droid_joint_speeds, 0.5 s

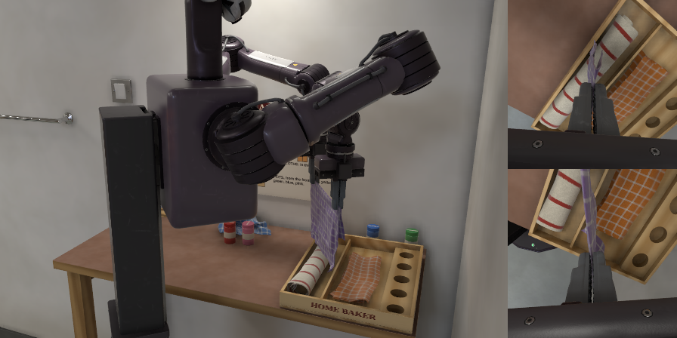R joints 117 8 -106 106 -71 22 108, 386 33 252, 0 0 -100, 99 -17 0, 2. L joints 128 51 -124 119 -76 18 53, 423 233 253, 0 0 -100, 98 -17 0, 2. Torso joints 830. Base. Camera -183 -962 672, 32 90 -28, 94 -33 0

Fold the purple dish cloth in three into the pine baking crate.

[0.05, 0.03, -0.07, 0.04, 0.09, 0.01, 0.43, 0.97, -0.08, -0.29, -0.04, -0.31, 0.13, 0.07, -0.44, 0.97, 0.002, 0.000, 0.000, 0.000]
